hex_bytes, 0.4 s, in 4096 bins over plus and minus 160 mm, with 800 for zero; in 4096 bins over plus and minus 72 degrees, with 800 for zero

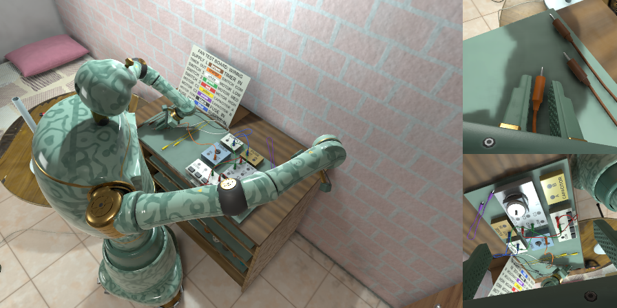R 247 770 558, -27 92 28, -73 0 -68, 110. L -302 1109 1072, -76 65 -7, -9 0 100, 20. Base. Camera 1948, 6 77 63, 100 -7 0

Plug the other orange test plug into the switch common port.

8008008008008008000007D9802825800800800D28800800800
